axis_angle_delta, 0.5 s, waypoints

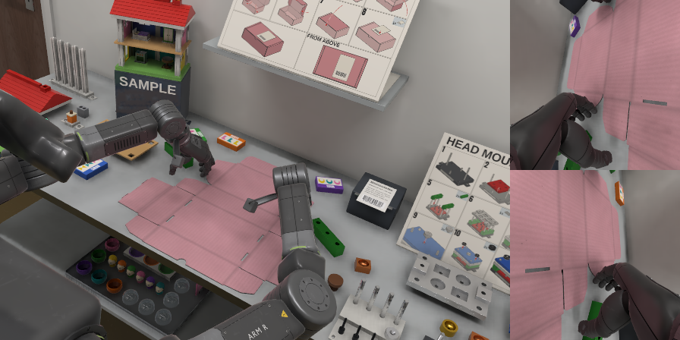R 742 -176 25, 20 -44 -87, 76 63 -15, 69, tips 15 5 125, 21 89 126, 4 89 125, -12 90 122, -28 92 108. L 743 165 26, 12 37 -92, -75 64 15, 70, tips 15 -4 125, 21 -89 126, 4 -90 125, -12 -90 122, -28 -92 108. Base. Camera -128 -418 793, 75 33 -58, 48 -87 13

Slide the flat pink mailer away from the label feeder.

right position: -3.5 0.1 -0.8; rotation: -0.94 0.28 0.21 0.5; gripper: 7.0; thumb: 0.0 -0.1 0.0; index: 0.0 0.0 0.0; middle: 0.0 0.0 0.0; ring: 0.0 0.0 0.0; little: 0.1 0.0 0.1
left position: -3.5 -0.1 -0.9; gripper: 7.0; thumb: 0.0 -0.1 0.0; middle: 0.0 0.0 0.0; ring: 0.0 0.0 0.0; little: 0.0 0.0 0.1
base: 0.0 0.0 0.0
